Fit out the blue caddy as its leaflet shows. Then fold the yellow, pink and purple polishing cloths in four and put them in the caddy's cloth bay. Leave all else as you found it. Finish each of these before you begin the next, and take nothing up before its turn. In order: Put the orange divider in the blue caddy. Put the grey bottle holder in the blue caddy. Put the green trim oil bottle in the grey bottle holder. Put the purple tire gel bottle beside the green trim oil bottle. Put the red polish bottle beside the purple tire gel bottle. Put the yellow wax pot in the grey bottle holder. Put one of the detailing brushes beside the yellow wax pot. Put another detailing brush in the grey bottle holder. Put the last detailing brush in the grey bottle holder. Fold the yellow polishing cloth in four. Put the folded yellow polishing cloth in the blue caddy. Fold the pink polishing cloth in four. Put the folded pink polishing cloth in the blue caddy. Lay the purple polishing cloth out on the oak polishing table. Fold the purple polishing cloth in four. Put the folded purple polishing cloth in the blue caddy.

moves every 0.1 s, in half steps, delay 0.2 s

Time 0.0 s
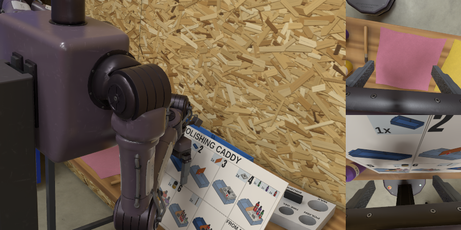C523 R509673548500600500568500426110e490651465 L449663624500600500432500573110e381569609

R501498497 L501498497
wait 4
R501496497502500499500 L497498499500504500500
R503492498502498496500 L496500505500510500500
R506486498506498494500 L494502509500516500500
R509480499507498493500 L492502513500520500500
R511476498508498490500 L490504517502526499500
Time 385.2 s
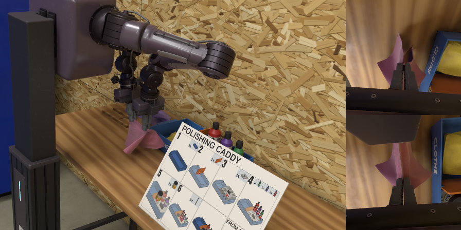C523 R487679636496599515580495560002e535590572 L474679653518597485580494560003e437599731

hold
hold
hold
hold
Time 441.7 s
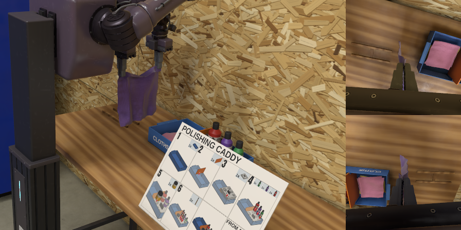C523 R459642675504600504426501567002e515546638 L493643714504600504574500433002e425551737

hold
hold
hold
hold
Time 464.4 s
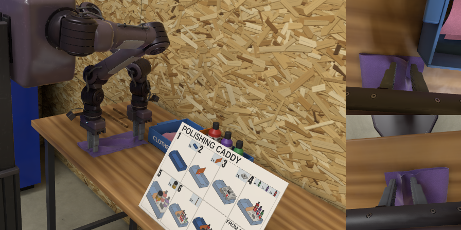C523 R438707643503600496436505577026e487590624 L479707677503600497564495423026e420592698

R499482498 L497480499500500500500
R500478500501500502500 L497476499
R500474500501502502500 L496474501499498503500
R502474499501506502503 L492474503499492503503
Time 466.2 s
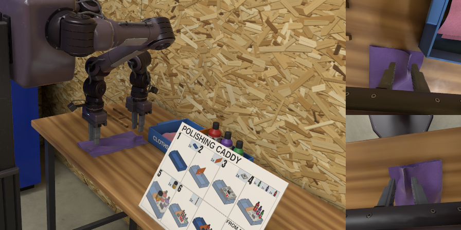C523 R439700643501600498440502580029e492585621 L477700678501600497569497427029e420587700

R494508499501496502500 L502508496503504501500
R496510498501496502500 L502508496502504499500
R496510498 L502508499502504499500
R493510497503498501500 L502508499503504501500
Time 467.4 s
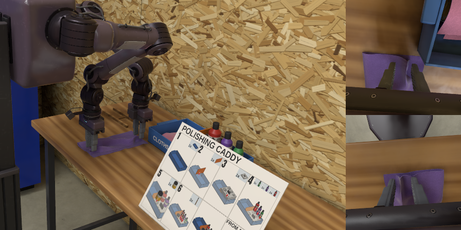C523 R436707643500600500436500577029e490590622 L478707678500600499564500423029e422591696

R495508503 L493506505
R495506503 L493506505
R495506503 L493506505
R495504503 L494504502
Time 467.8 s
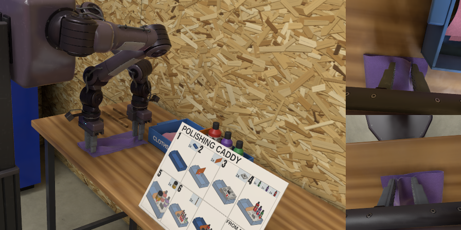C523 R435709644500600500436500577029e488592623 L478708679500600499564500423029e422592696

R496502501 L496502501
R497500499
hold
hold
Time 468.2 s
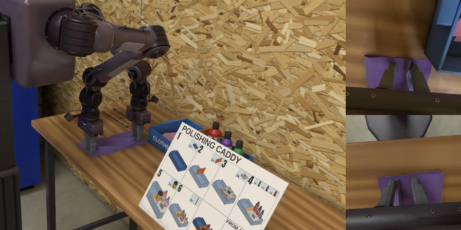C523 R435710644500600500436500577029e488593623 L477710679500600499564500423029e421593697

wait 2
R499500498
R499502498
L497500499
R499500498500500500503 L497500499500500500504
R499498498 L497498499
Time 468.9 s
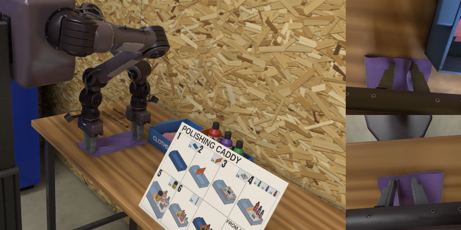C523 R435710644500600500436500577029e488593623 L477710679500600499564500423029e421593697

R499498498500500500508 L499498498500500500508
R501500497 L501500497
R502502496500500500503 L501500494500500500505
R501502494 L503498493
R501502494502500499505 L503500493502500499504
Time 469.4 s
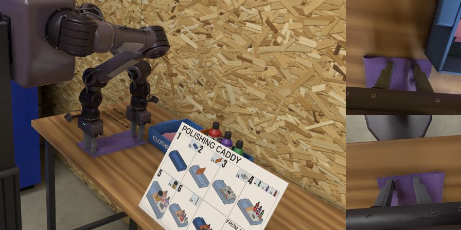C523 R435710644500600500436500577040e488593623 L477710679500600499564500423042e422593696

R503504493 L501500494
R503502493499500498504 L501500494500500500505
R504502492 L501500494
R504502495500500500504 L501502494500500500504
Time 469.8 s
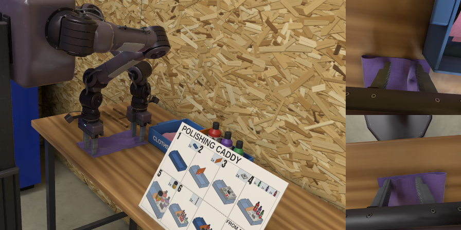C523 R435710643500600501436500577049e488593623 L478710678500600500564500423051e422593695

R504502495 L503502493
R504504495500500500504 L501502494500500500505
R504502492 L501502494
R504502492 L501502494
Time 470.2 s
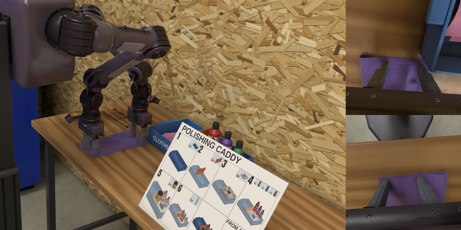C523 R436710643500600501436500577056e489593622 L479710677500600500564500423059e423594694

R504504495 L501502494
R504502495 L501502494
hold
hold
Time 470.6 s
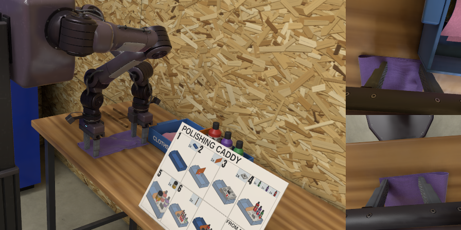C523 R437710642500600500436500577056e490592621 L479710677500600500564500423060e423594694

hold
R499500498 L499500498
R499498498e508510490 L499496498
R501492497e511510485 L497492499
R501486497500502500500e511508485 L496486501500498500500
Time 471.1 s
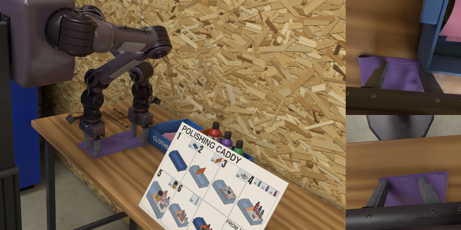C523 R437710642500600500436500577056e490593621 L479710677500600500564500423060e423594694

R499480498500504500500 L493480500
R502476499500506500500 L490474502498496501495
R504472499500508500500 L487472506498492501500
R506474498498512501497 L483472507498490501493
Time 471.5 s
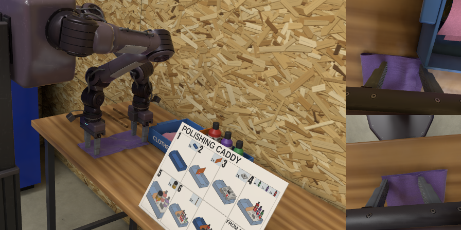C523 R438707641500600500438500578057e493593618 L479707677500600500565500424060e422591696

R509474499498516501500 L478474508497486502500
R511476495498520501500 L478476508495482503495
R513480494498522501500 L477480509495478503500
R514484493498524501496 L477482509495474503500
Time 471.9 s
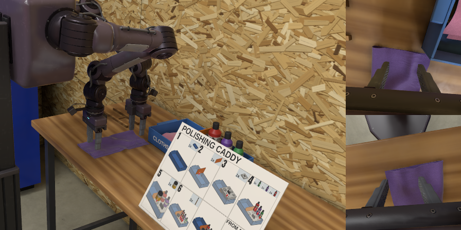C523 R439701641499600500446500584054e496590615 L475701679499600497572499431051e418588702

R517486493499526503500 L476486507495472503500
R515488494499528503500 L476488507493470505496
R515490494499528503500 L474490508493468505500
R515490494499528503497 L474490508493468505500
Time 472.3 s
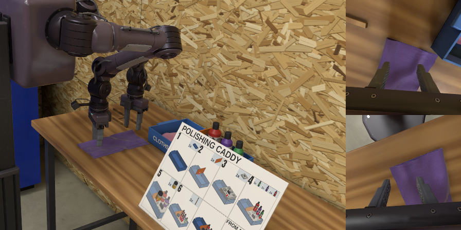C523 R443697640497600499463500593050e500589609 L470697681497600493585499447047e413587707

R515492497499528503500 L475492505493470505500
R516494499499530503500e512492479 L476492504494470502500
R516496501499530503500e509496482 L477496502494470502500
R516496506498530501500 L477498499494468502497
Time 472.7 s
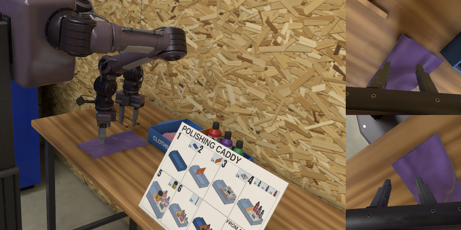C523 R447696639495600500485500599047e503588604 L465696683496599487595499469047e406588713

R516500509498530501500 L478500496494468502497
R516502509501530502497 L477500494493470500500
R516502509501530502497 L477500494494470499500
R517500510501532502500 L479500495494468499500e467508516
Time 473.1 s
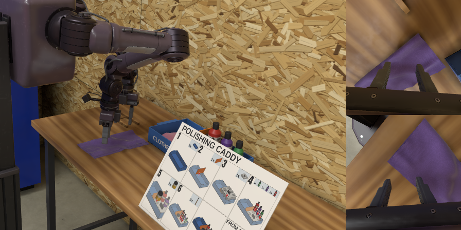C523 R451695641493600500508500600047e505589600 L461695682499598482600499493047e399591717

R515500511501532502500 L478502493493468500500e470508513
R515502511500532500500 L478502493493470500500
R514504513500530500500 L479504490494470499500
R514506517500530500500 L479504488494470499500
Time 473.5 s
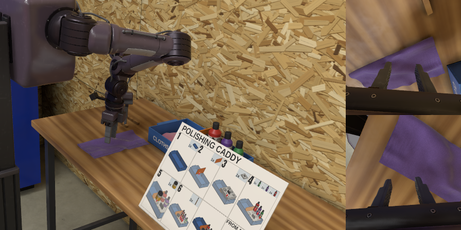C523 R455696644492600503533500595044e506591597 L456696681505597477599499517044e391593721

R515506519500532500500 L479506483497470499500
R514508520500532500500 L482508481497468499500
R514510524500532500500 L482510478496468498500
R513510525500530500500e494508512 L481510476496470498500
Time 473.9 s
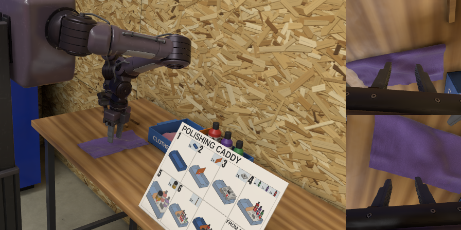C523 R458697647493600504552500586044e506593596 L452697679510597476593500537044e385596722

R510508522499526498500e493506515 L484508477499476498500
R508506519499522498500e494508512 L489506481499480498500
R506504513502518499500e494506509 L491506487500484500500
R506504508502512499500e496504505 L493504490500488500500
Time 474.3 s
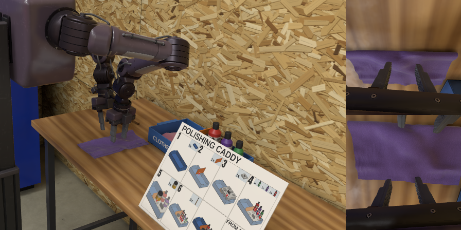C523 R461700653495600505571501570044e505595598 L448699674517596477581500558044e378600723

hold
hold
R499498498500500500500
hold
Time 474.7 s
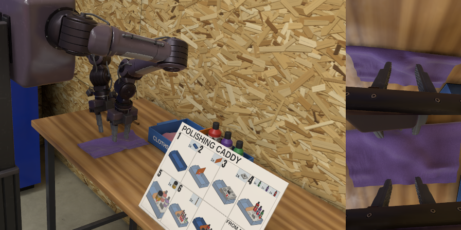C523 R462700655495600505577500564044e504596599 L447700673519596478577500564044e377601723

R499500498 L498500497
R497506499 L499504496
R496512501500498500500 L500510493499498498500
R495516503500496500500 L500516493499496498500
R495520503 L501520494499496498500
R495522503500498500500 L501518494497496499500
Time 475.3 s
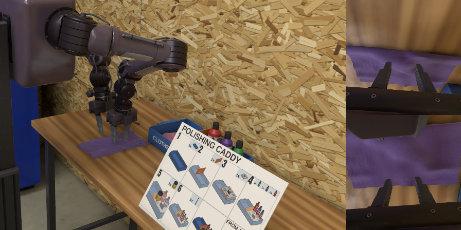C523 R462702656495600505576500565044e503597600 L447702672520595477576500565044e377603723

R496520501 L499516496
R497516499502498499500 L499514496
R499512498 L499514496
R501510497 L499510498
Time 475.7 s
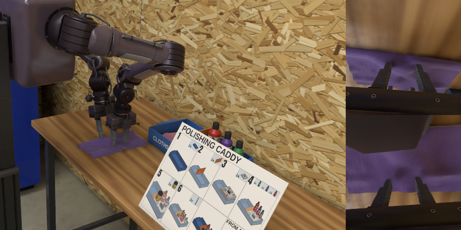C523 R461707656495600505575500566044e502600601 L448706671520595476575501567044e377605722

R501506497 L499506498
R499502498
L499500498
hold
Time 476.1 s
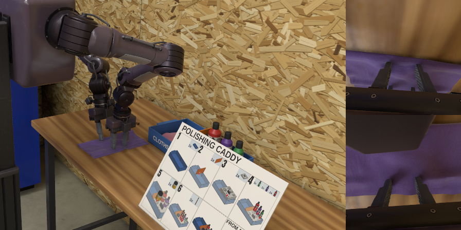C523 R461709656495600505575500567044e502601601 L448709671520595476575501567044e378606721

hold
R499500498 L499500498
R499502498
R499504498 L501500497
R499504498 L501500497
R499504498
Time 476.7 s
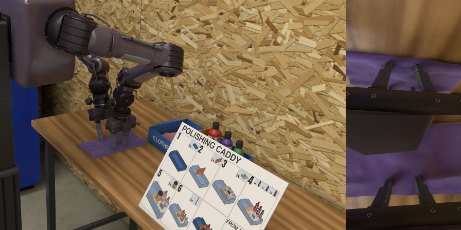C523 R461710657495600505575500567044e501601602 L448709671520595477575500567044e378606721

R499506498 L499500498
R499504498500500500494 L499502498500500500493
hold
L499500498500500500493
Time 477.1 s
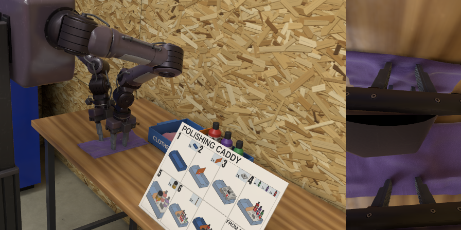C523 R461710657495600505574500567044e501601602 L448709671520595477575500567044e378606721

hold
L499500498
L501502497
R498504497500500500494 L501502497500500500494
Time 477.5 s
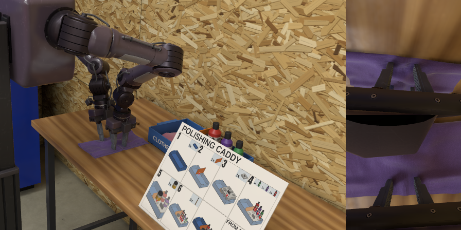C523 R461710657495600505574500567038e501601602 L448709671520595477575500567037e378606721

hold
hold
hold
L499504498
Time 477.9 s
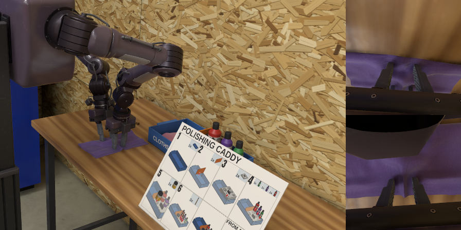C523 R461710657496600505574500567032e501601602 L448709671521595477575500567037e378606721

hold
R501502497500500500494 L498504497500500500495
R501504497
hold
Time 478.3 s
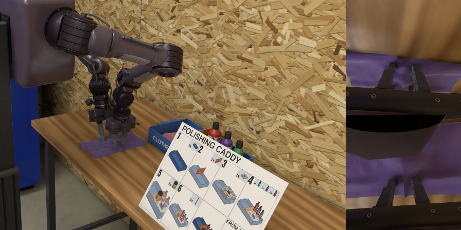C523 R461710657496600505574500567032e501601602 L448709671521595477575500567027e378607721

hold
hold
hold
R501504497500502500495 L499504498501500502494
hold
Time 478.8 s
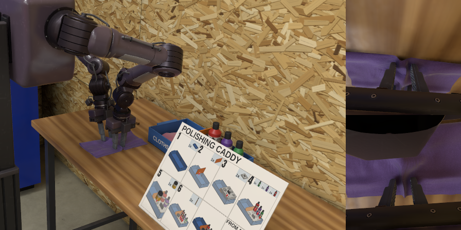C523 R461710657496600505574500567027e501601602 L448709671521595477575500567027e378607721

R501504497500500500500 L498504497500500500500
hold
hold
hold
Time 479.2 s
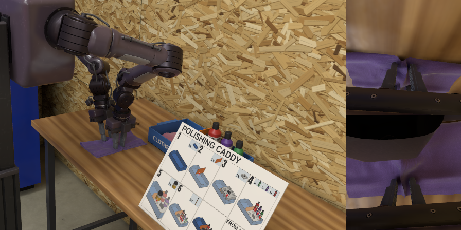C523 R461710657495600505575500567022e501601602 L448709671521595477575500567021e378607721

R501502497500500500493 L497504499500500500494
hold
R501504497
R501504497500500500504
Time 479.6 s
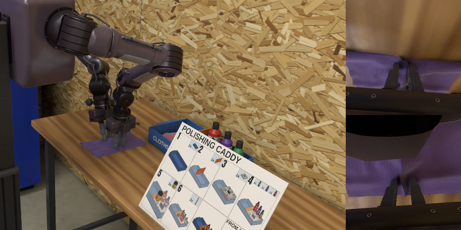C523 R461710657495600505574500567022e501601602 L448709671521595477575500567016e378607721

hold
hold
R501504497500500500494 L497502499501500502494
hold
R501504497500500500494 L499504498
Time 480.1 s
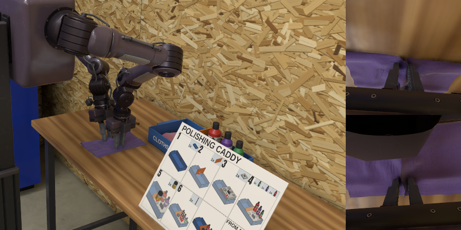C523 R461710657495600505574500567016e501601602 L448709671521595477575500567016e378607721

hold
R501502497
hold
R501504497500502500496 L496504498500500500497
L496504498500500500497
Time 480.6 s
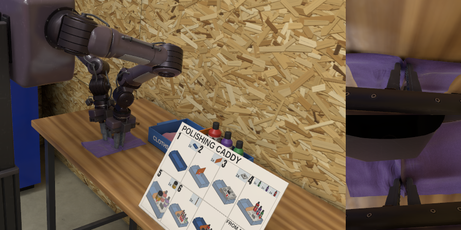C523 R461710657495600505574500567011e501601602 L448709671521595477575500567010e378607721

hold
hold
L499504498500500500495
hold
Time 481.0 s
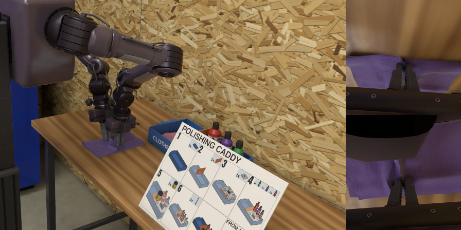C523 R461710657495600505575500566006e501602602 L448709671521595477575500567006e378607721

hold
R501506497
hold
R501504497
hold
hold
hold
hold
hold
hold
hold
hold
L497504499
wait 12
L499506498
hold
L497504499
hold
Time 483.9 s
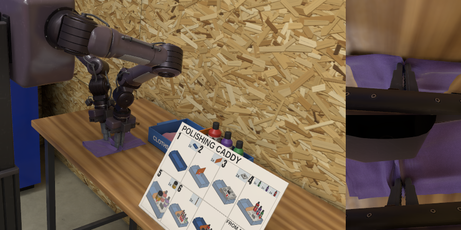C523 R461710657495600505575500566006e501602602 L448709671521595477574500567003e378607721

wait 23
R501502497
L499502498
R501500497 L499500498
hold
hold
hold
hold
hold
hold
hold
hold
